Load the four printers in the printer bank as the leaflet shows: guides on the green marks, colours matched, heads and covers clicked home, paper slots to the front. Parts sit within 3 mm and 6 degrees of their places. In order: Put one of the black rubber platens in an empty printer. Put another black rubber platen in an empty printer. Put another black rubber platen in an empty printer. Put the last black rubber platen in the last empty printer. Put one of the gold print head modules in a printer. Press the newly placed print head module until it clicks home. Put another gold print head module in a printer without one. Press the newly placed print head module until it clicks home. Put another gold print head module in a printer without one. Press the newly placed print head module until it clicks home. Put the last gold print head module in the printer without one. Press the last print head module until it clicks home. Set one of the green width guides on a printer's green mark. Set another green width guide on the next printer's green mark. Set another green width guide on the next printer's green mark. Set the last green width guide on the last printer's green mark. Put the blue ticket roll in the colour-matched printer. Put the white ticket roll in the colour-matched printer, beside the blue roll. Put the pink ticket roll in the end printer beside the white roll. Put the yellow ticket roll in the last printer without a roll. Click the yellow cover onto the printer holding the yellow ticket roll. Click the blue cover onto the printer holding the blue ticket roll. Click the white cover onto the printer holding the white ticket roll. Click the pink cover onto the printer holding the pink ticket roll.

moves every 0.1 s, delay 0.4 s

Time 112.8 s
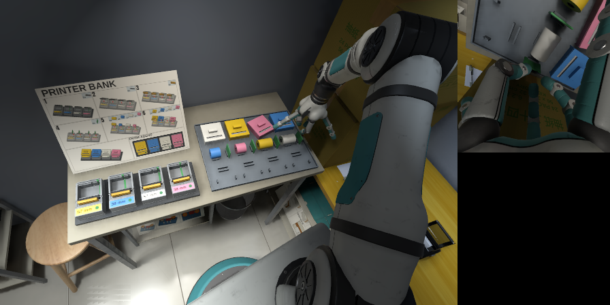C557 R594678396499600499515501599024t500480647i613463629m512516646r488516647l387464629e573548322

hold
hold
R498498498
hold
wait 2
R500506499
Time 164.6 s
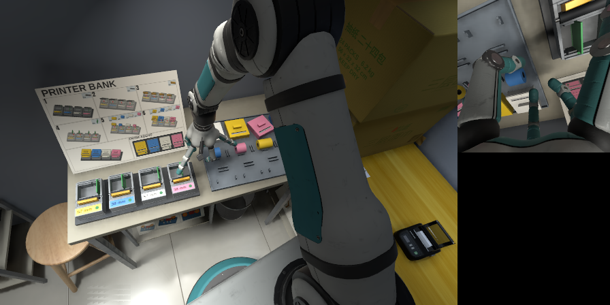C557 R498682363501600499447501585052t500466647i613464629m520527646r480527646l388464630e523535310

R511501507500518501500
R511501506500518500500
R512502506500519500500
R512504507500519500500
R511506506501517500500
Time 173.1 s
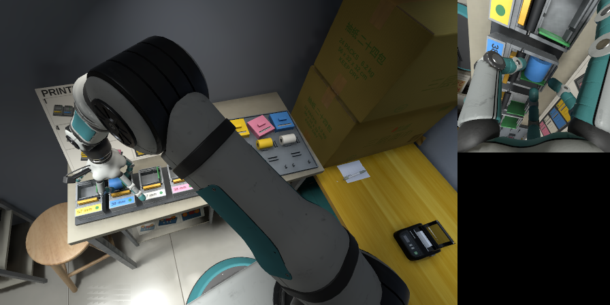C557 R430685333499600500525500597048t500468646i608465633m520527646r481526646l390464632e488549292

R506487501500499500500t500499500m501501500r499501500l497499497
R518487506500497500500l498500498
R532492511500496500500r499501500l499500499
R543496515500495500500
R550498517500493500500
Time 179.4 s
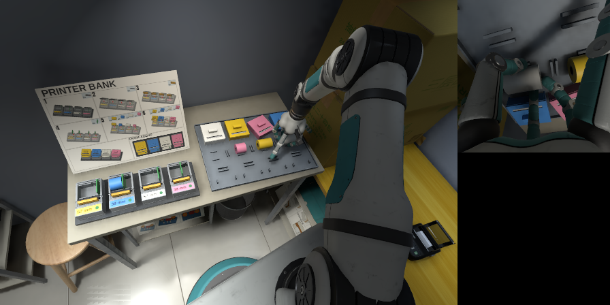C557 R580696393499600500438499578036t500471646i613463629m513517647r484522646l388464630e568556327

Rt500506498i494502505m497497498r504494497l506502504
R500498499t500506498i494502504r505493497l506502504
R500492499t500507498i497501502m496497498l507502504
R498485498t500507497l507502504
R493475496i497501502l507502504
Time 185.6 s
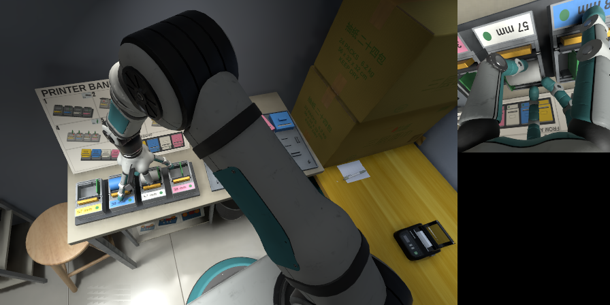C557 R449687340502600501436500577036t500472646i596469642m512518646r484523647l411471645e495544297

Ri505498495
Rl497499497
Ri502499498
hold
Rl497499497
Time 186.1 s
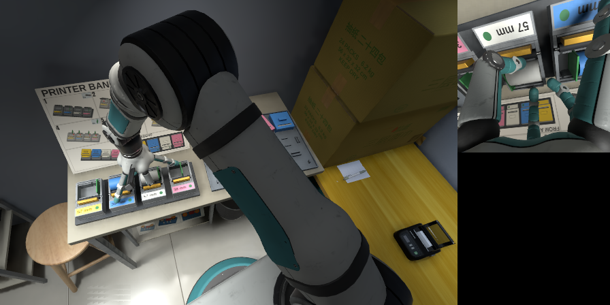C557 R449687340502600501436500577048t500467646i609465633m519526646r481526647l390464632e495544297

R502493500500501500500
R503486500500504500500t500499501m501501501r499501500
R509482502501509501500
R516483505501515501500t500499500m501501500
R521487508502518501500
R522492509502518501500
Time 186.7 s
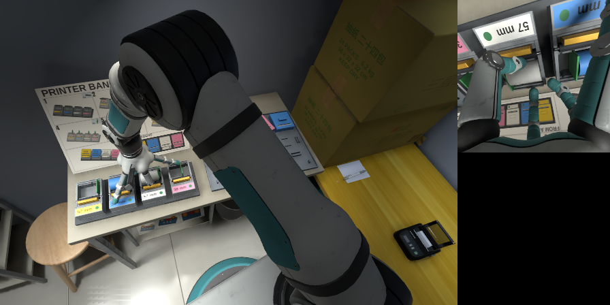C557 R450686340502600501436500577049t500467646i613463629m519526646r481526647l389464631e495543297

R522495508502518501500
R522496508501519501500
R521497508501519501500
R520498507502518502500
R520498507502518502500
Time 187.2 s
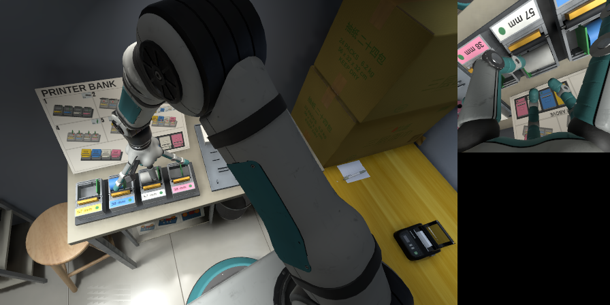C557 R457679343501600503458497591051t500466646i613463629m520527646r480527647l388464630e502536296

R520498507502518501500
R519499507502518501500
R519499507501518502500
R519499507501518502500
R519499506502518502500
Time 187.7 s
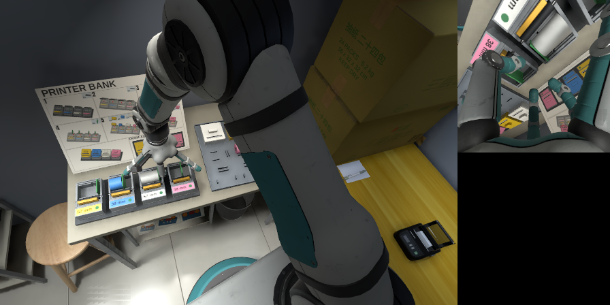C557 R468678348499600506492494600052t500466646i613463629m520527646r480527647l388464630e507533298

R518499506502518502500
R518499506501518503500
R518499507501518503500
R518499507502519502500
R517499506502518502500
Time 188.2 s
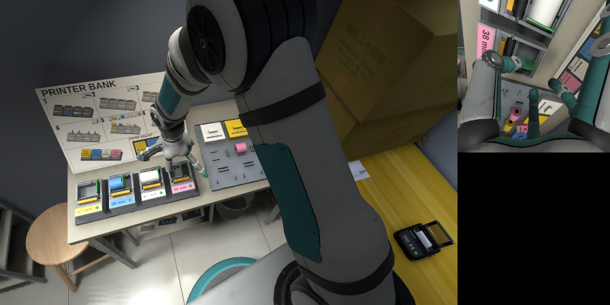C557 R477678352499600509527492596052t500466646i613463629m520527646r480527647l388464630e512532300

R517499505501518503500
R518499506501518503500
R518499507501518503500
R518499507501518503500
R517499506501518503500
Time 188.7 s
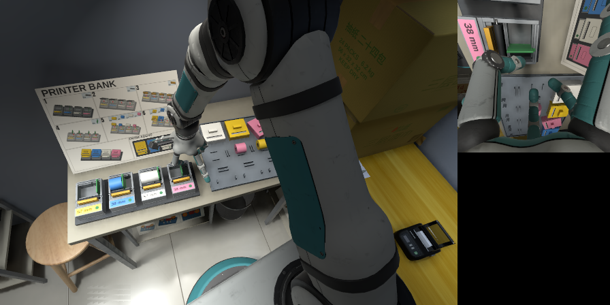C557 R486678357498599512558491581052t500466646i613463629m520527646r480527647l388464630e517530302

R517499506501518503500
R517499506501518503500
R518499506501518503500
R518499506502518504500
R518499506502518504500
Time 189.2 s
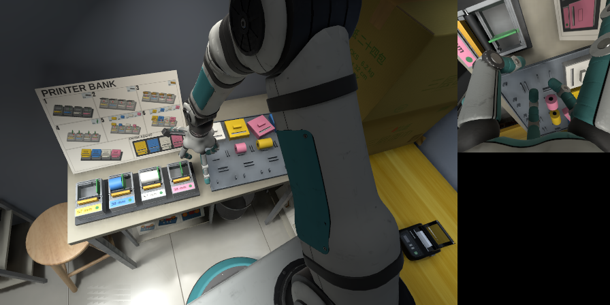C557 R495678361496599514582495556052t500466646i613463629m520527646r480527647l388464630e522529304

R517499506501518504500
R517500507500518504500
R518500506501518504500
R519499506501518504500
R518499506501518504500
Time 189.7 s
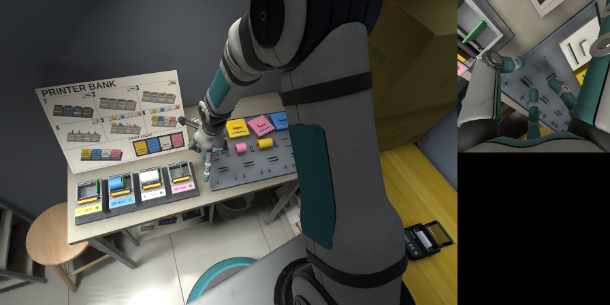C557 R504678365495598518597500525052t500466646i613463629m520527646r480527647l388464630e527529306

R518500507501518504500
R519500507501518504500
R520500507500517504500
R520500507500517504500
R520501507501518505500
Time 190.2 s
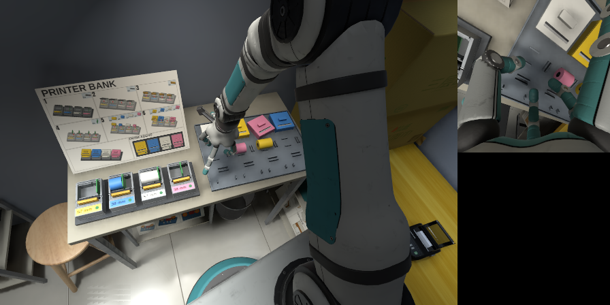C557 R512678368494598520600507495052t500466646i613463629m520527646r480527647l388464630e532528307

R520502507501518505500
R521503507501517505500
R521504508501517505500
R521506508501518505500
R520510507500518505500
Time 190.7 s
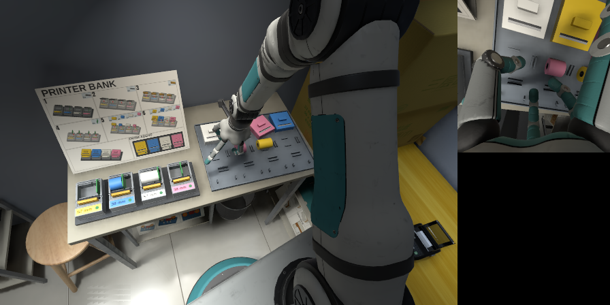C557 R522679374493597523590516459052t500466646i613463629m520527646r480527647l388464630e538529310

R516512505500515504500
R510512503501511503500
R504508500501506502500
hold
hold
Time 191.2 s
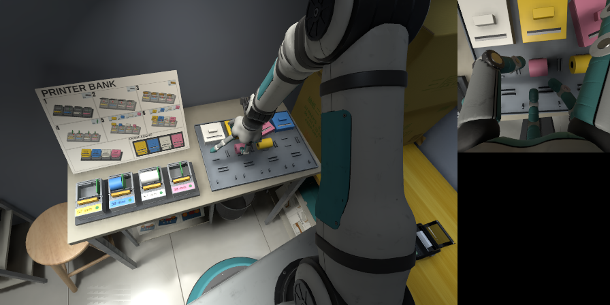C557 R533682378492596526569524432052t500466646i613463629m520527646r480527647l388464630e544532314

hold
hold
hold
hold
R500499499
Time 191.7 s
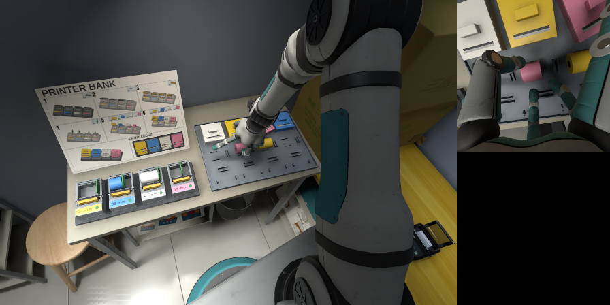C557 R535686379492596527561526425052t500466646i613463629m520527646r480527647l388464630e545535316

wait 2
R500507498499501500500
R499514498
R500519499499501499500
R500519500
R500514499
R501509499t500501500m499499500r501498500l499500499
R501504499t500505500m497497500r503496500
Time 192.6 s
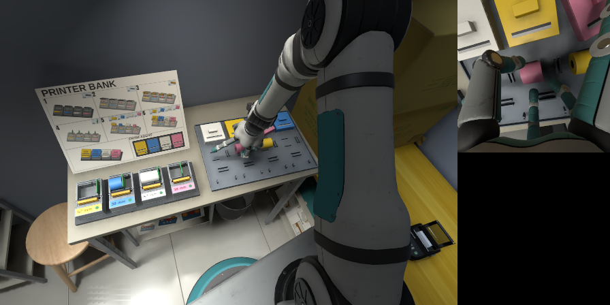C557 R535690379492596526560525424052t500466646i613463629m520527646r480527647l388464630e545537318

Rr503496500
R500500499t500505500m498496500r503496500
Rt500505500m498496500r503496500
Rt500505500m498496500r500499500
Rt500499500m497496500
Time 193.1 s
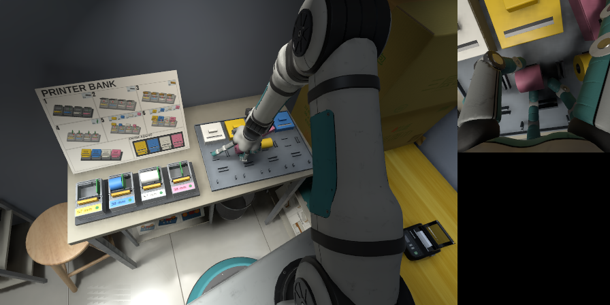C557 R535696379493596526560524424046t500469646i613463629m518526646r482525647l389464631e544543321

Rt500499500m497496500r500500499
Rm497496500
Rt500504499m499499499r502497499
Rt500508497i496502504m498497498r504494498l501500500
Rt500506498i494502505m499498498r504495498l504501503
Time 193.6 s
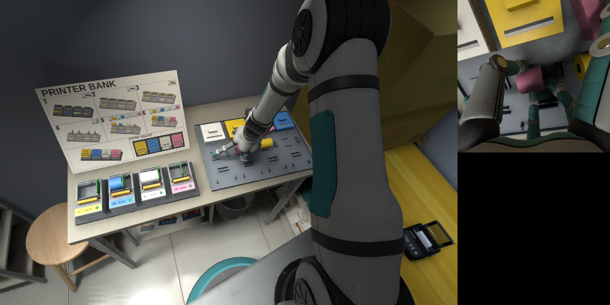C557 R535696379493596526560525424039t500473647i613463629m516521647r483524647l389464631e544543321

Ri494502505m498498499l504501504
Rt500505498i494502505m497498498r504493497l503501503
Rt500506497i494502505m497497498r505492497l502501502
Rt500507497i494502505l504501503
Ri494502504
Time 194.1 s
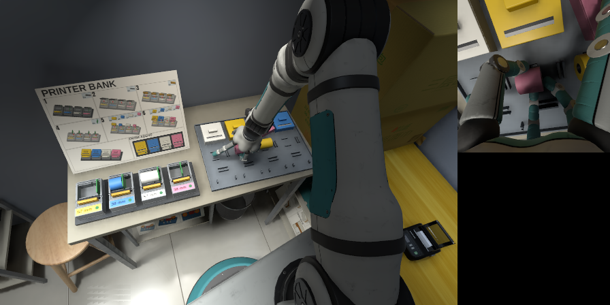C557 R535696379493596526560525424035t500474646i610464632m514518646r483523647l393465634e544543321

R501498500i494502504m497497498r506492496l503501502
R501492499501499500500t500507497
R500486499501497499500i495502503m496497498r506491496
R498482498500491498500l502501501
R496481496499486496500i497501502l503501502
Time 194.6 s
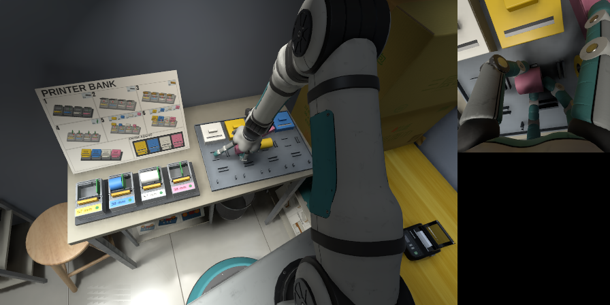C557 R535696379493596526560524424034t500475646i600468640m513518645r483523647l399467639e544543321

R493482495499483495500t500508497i497501501r507491496l503501502
R490484495499482495500t500509496m496496498r507490495l503501502
R489487494499482495500m495496498l502501501
R488489493500482495500i497501501
R488491493499482496500t500509496
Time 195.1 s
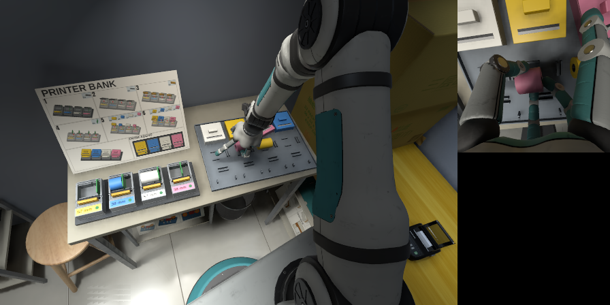C557 R534688379493597525572522435034t500475646i594470643m513518645r484523647l402468641e544538318

R488491493499483496500l502500501
R487493494499483496500
R487494493499482496500
R487494493499482496500
R487495493499482496500m495497498r508489494l501501500
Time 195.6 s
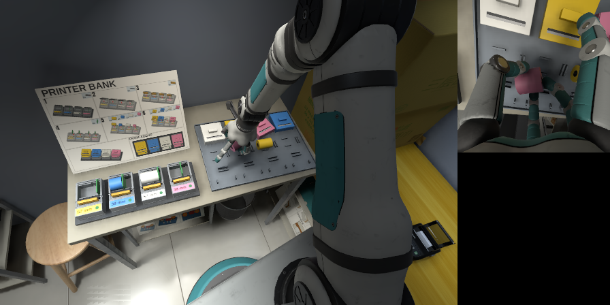C557 R528683375494597522592514463034t500475646i590471645m513518646r484523647l405469643e540533313

R488496493499482497500
R488496494499482497500
R488496494499482496500l503501501
R488496493500482496500
R488497493500482497500
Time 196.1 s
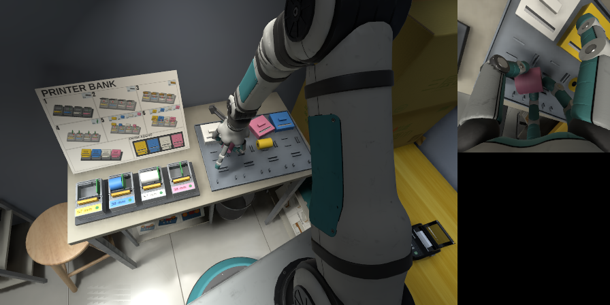C557 R520680371495598519600506495034t500475646i589471645m513518646r484523647l408470644e536530310

R488497494499482497500
R488497494499482497500
R489497494499482497500
R489498493499482497500
R489498494499482497500
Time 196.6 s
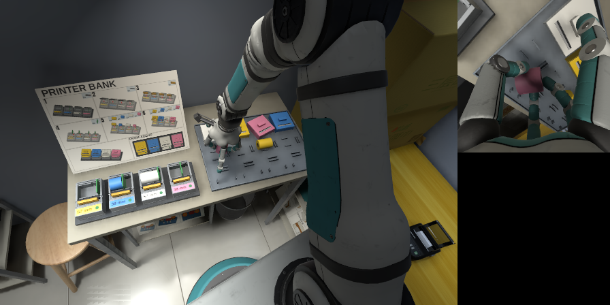C557 R514679368496599516596499529034t500475646i589471645m513518646r484523647l410471645e533529308

R489498494498482498500
R488498493498482498500
R488498493499482498500
R488498494499482497500
R489499494499482497500
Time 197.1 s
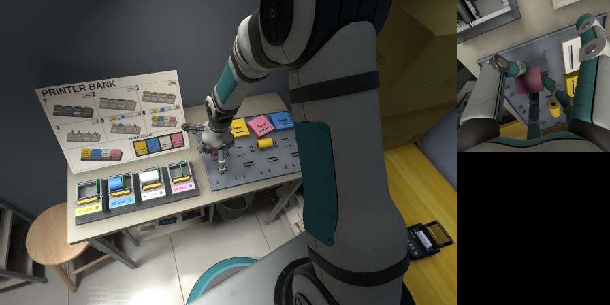C557 R508678365497599514582495557034t500475646i589471645m513518646r484523647l410471645e529529307

R489499494499482498500
R488499493499482499500
R488498493499482498500
R489499494499482498500
R488499494499482498500
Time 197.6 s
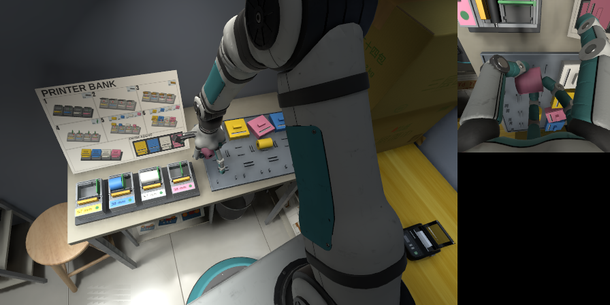C557 R500677361498599510555493583034t500475646i589471645m513518646r484523647l410471645e525529305

R488499493498482498500m495498498r509489494
R488498493498482499500
R488499494499482499500
R488499494499482499500
R487499493498482499500
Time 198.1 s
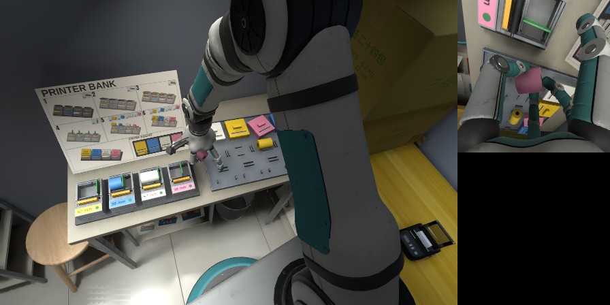C557 R494677358499600508523493597034t500475646i589471645m513518646r484523647l410471645e521529304

R487499493498482499500
R487500493499481499500
R486500492499481499500
R486500492498482499500
R485501492498482500500
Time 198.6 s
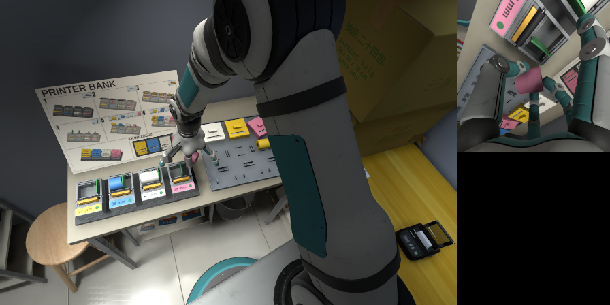C557 R486677354499600504489496599034t500475646i589471645m513518646r484523647l410471645e518530302

R485503492498482500500
R485504492499482500500
R489506494499484500500
R492507495499487500500
R496505498499493500500m495499498r508488493
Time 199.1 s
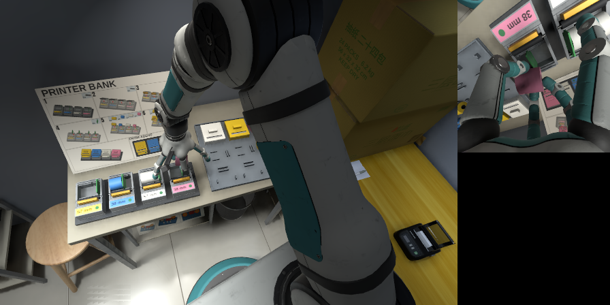C557 R478678349500600501455499590034t500475646i589471645m513518646r484523647l410471645e513532301

R500501499
R502499499
hold
hold
hold
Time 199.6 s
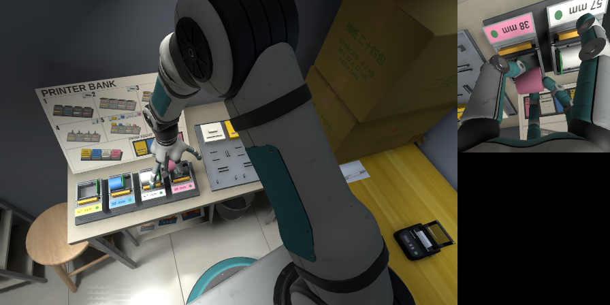C557 R473681347501600499437501577034t500475646i589471645m513518646r484523646l410471645e509535301

R502499500
hold
R502499500
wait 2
R501503499501498499500
R500507498502497499500
R500509498
R501508499
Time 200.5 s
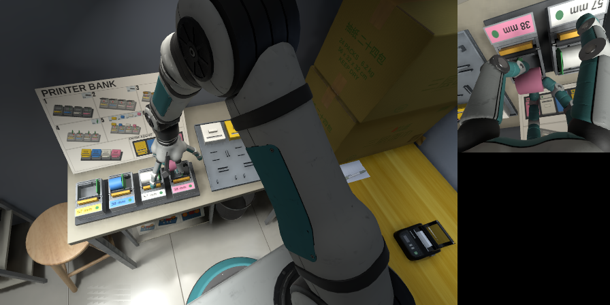C557 R473681347501600499437501578034t500475646i589471645m513518646r484523646l410471645e509535301

R502506500
R502504500
R501503500
R501503500t500507497m497499499r507491495
Rt500502499m499500500r502497499
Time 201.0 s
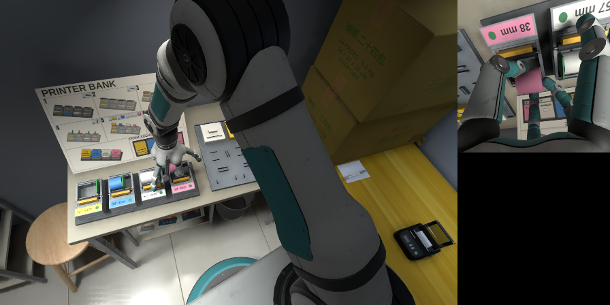C557 R473685347502600501435500576034t500475646i589471645m513518646r484523646l410471645e507537302

Rt500499500m500501500r499500500
hold
Rt500499500m500501500r500500499
Rt500499500m501501500r500501500
Rt500497500m502503500r499502500
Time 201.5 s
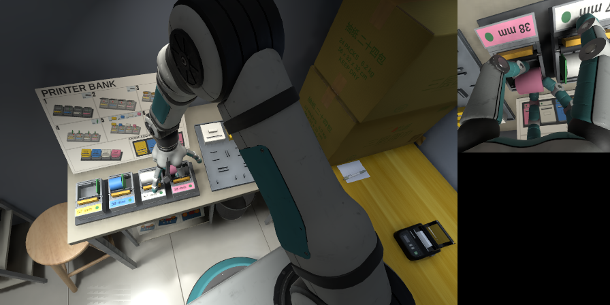C557 R473687347502600501435500576034t500475646i589471645m513518646r484523646l410471645e507539303

Rt500495500i508497496m504506500r497504500l492497496
Ri513496493m505506501r498503500l487496492
Ri513496492r499501500l487496492
Ri513496491r500499500l487496491
Ri511496492
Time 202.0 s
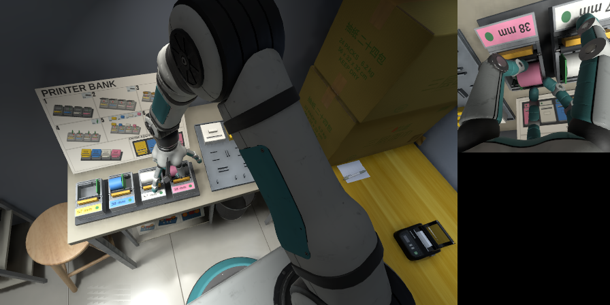C557 R473687347502600501435500576039t500472646i589471645m514520646r482525647l410471645e507538303

Ri508497493l493497494
Ri505498496l495498495
hold
R501498499l497499498
R502493499
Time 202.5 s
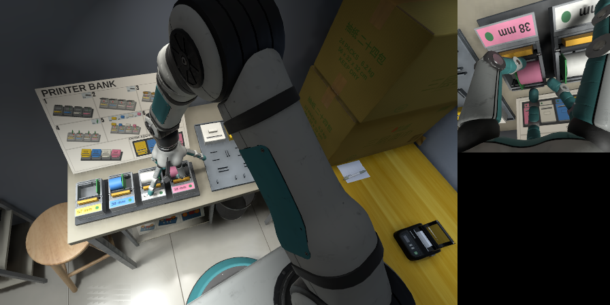C557 R473687347502600501435500576048t500468646i608465634m519526647r481527646l393465634e507538303

R504487501t500498500m501502500r499501500
R514485506500502500500
R526487510500503500500
R538491515500504500500
R545495518500505500500
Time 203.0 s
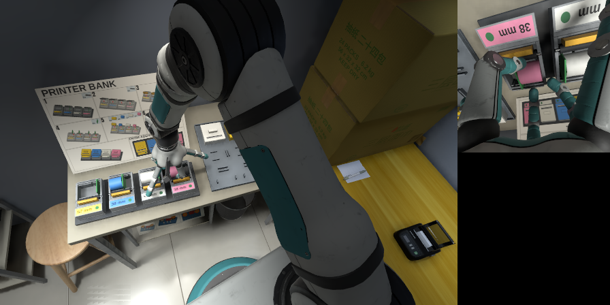C557 R473687347502600501435500576048t500468646i613463629m519526647r481526646l387463629e507538303

R549497520500506500500
R549499521500507500500
R549500520500507500500
R549499520500507500500
R549499520501507500500
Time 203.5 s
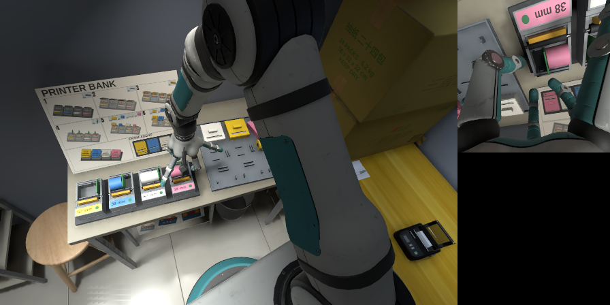C557 R488681354501600501439500580052t500466647i613463629m520528647r480527646l387463629e516533305

R549499521501508500500
R549499521500508500500
R549499520500507500500
R548499520500507500500
R548500519500507500500
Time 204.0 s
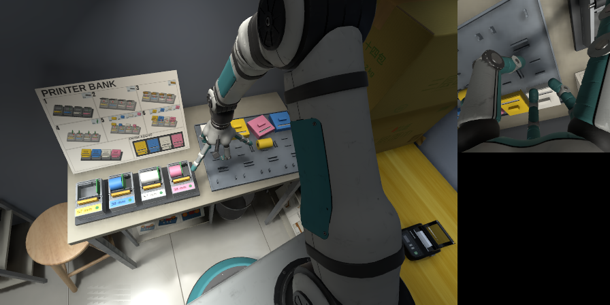C557 R514681366501600501450500587052t500466647i613463629m520528647r480527646l387463629e531533311

R548501519500506500500
R546502519501506500500
R540505516500505500500
R531508513500503499500
R520510508501502499500
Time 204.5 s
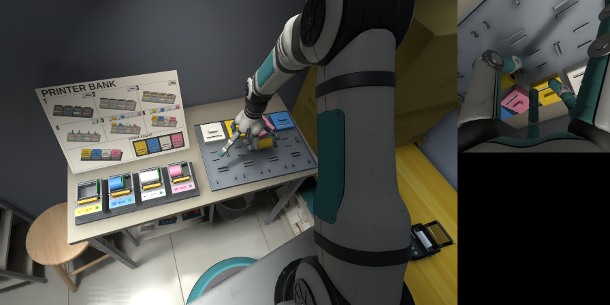C557 R539681378500600500463500593052t500466647i613463629m520528647r480527646l387463629e545536317

R510510503501502500500
R504506500
hold
hold
hold
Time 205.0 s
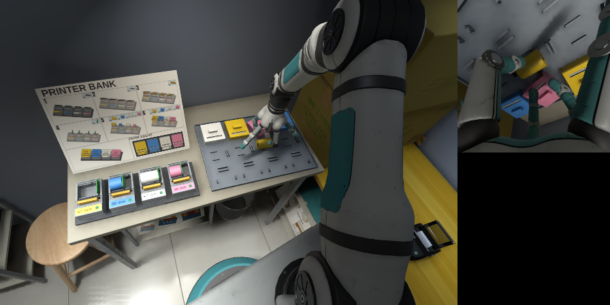C557 R557684387500600500469500595052t500466646i613463629m520528647r480527646l387463629e555543322

hold
hold
R498498499
hold
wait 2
R500507499
